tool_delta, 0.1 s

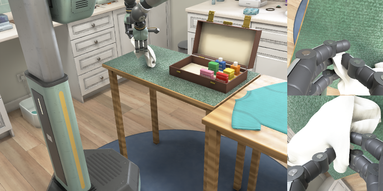R -53 537 1514, -3 86 51, 1 51 -86, 3, tips 0 -7 143, 23 26 147, 0 13 148, -23 26 147. L -98 540 1679, 0 100 0, 91 0 -42, 0, tips 0 16 143, 23 10 142, 0 -1 146, -23 10 142. Base. Camera 1462, -4 49 87, 100 8 0

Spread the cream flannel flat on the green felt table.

R499498464485509518497t500508496i500499500m500488496r500500500 L477492466501500470500t500487494i500500500m500512494r500500500 B500500500
